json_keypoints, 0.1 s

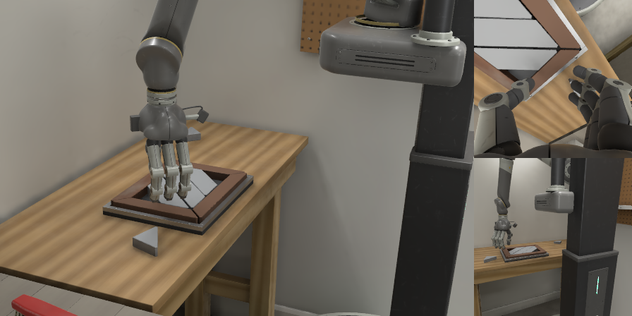R 446 291 99, 0 0 -100, -69 72 0, 70, tips 0 -48 176, 30 45 178, 0 46 178, -30 46 178. Camera -153 1428 639, 33 -87 -35, -93 -36 3
{"arm": {"points": [446.3, 290.8, 219.0, 477.4, 258.4, 99.0, 415.2, 323.3, 99.0], "thumb": [0.0, -47.7, 176.0], "index": [30.3, 45.5, 178.2], "middle": [0.0, 45.5, 178.1], "ring": [-30.3, 45.6, 178.2]}}

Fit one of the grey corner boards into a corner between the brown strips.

{"arm": {"points": [441.2, 319.9, 218.7, 482.1, 300.7, 98.7, 400.5, 339.1, 98.7], "thumb": [0.0, -48.6, 176.0], "index": [30.3, 45.8, 178.2], "middle": [0.0, 45.2, 178.2], "ring": [-30.3, 45.9, 178.3]}}
